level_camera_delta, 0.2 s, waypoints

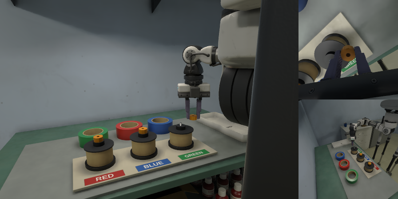R 159 211 685, 0 100 1, 100 0 -7, 27. Base. Camera 1140, -1 21 98, 100 4 0

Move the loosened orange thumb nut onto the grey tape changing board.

R537531513500550500473 B500500500
